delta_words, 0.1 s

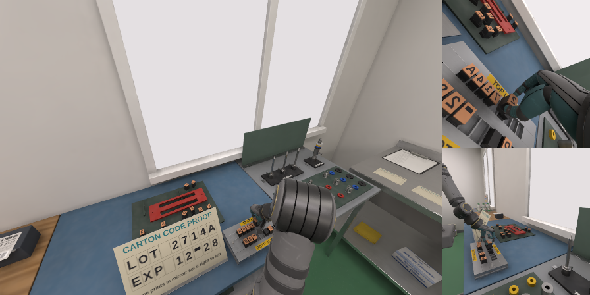R 159 668 467, 10 99 7, -45 -2 89, 9, tips 13 23 104, 13 53 105, 5 38 52. Base. Head -26 31. Camera 742, 0 52 86, 100 0 0

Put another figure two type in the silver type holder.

R left 1 down 17 away 2 tipnear 1 tipright 1 close 9t501516495i503485494m500500500 B500500500
